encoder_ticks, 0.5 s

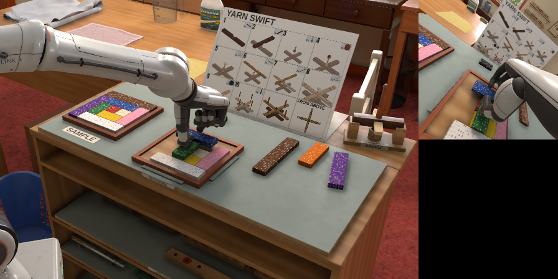R joints -20 -2 114 23 37 -53, 558 284 905, 3 8 -100, 74 67 8, 16, tips 24 41 153, 24 91 157, 9 64 89, -15 60 80, -31 60 73. Torso joints 332. Base. Camera 287 -770 1563, 24 82 -52, 96 -27 1
1818,2029,3350,2310,2469,1441,16,24,41,153,24,91,157,9,64,89,-15,60,80,-31,60,73,332,0,0,2048

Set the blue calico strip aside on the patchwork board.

1803,2091,3276,2162,2565,1528,0,26,48,152,26,82,154,9,63,90,-15,61,80,-31,60,73,332,0,0,2048
